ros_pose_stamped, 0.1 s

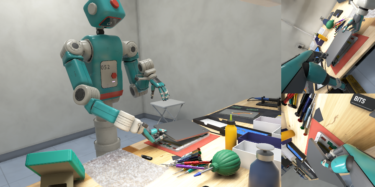R 417 8 55, 37 92 9, 8 6 -99, 0, tips 10 26 82, 13 33 83, 2 31 81, -9 28 80, -18 30 72. L 275 120 153, 0 0 -100, -100 0 0, 63, tips 10 8 81, 14 -69 82, 3 -70 83, -8 -70 80, -19 -69 68. Camera 953 -549 343, -75 63 -17, 65 76 -7
right_pose: {position: {x: 0.4172, y: 0.0085, z: 0.0551}, orientation: {x: -0.667, y: 0.111, z: -0.162, w: 0.719}}
right_gripper: {position: 0.0000}
right_thumb: {thumb_x: 0.0097, thumb_y: 0.0258, thumb_z: 0.0818}
right_index: {index_x: 0.0130, index_y: 0.0329, index_z: 0.0827}
right_middle: {middle_x: 0.0022, middle_y: 0.0311, middle_z: 0.0810}
right_ring: {ring_x: -0.0089, ring_y: 0.0284, ring_z: 0.0800}
right_little: {little_x: -0.0180, little_y: 0.0303, little_z: 0.0721}
left_pose: {position: {x: 0.2750, y: 0.1200, z: 0.1527}, orientation: {x: 0.707, y: -0.707, z: -0.001, w: 0.001}}
left_gripper: {position: 0.0634}
left_thumb: {thumb_x: 0.0099, thumb_y: 0.0076, thumb_z: 0.0813}
left_index: {index_x: 0.0139, index_y: -0.0695, index_z: 0.0821}
left_middle: {middle_x: 0.0027, middle_y: -0.0698, middle_z: 0.0827}
left_ring: {ring_x: -0.0083, ring_y: -0.0702, ring_z: 0.0802}
left_little: {little_x: -0.0186, little_y: -0.0687, little_z: 0.0676}

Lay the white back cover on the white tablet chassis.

right_pose: {position: {x: 0.4180, y: 0.0094, z: 0.0549}, orientation: {x: -0.668, y: 0.104, z: -0.168, w: 0.718}}
right_thumb: {thumb_x: 0.0105, thumb_y: 0.0477, thumb_z: 0.0699}
right_index: {index_x: 0.0128, index_y: 0.0200, index_z: 0.0765}
right_middle: {middle_x: 0.0027, middle_y: 0.0285, middle_z: 0.0797}
right_ring: {ring_x: -0.0061, ring_y: 0.0230, ring_z: 0.0769}
right_little: {little_x: -0.0179, little_y: 0.0302, little_z: 0.0721}
left_pose: {position: {x: 0.2749, y: 0.1201, z: 0.1527}, orientation: {x: 0.707, y: -0.707, z: -0.001, w: 0.001}}
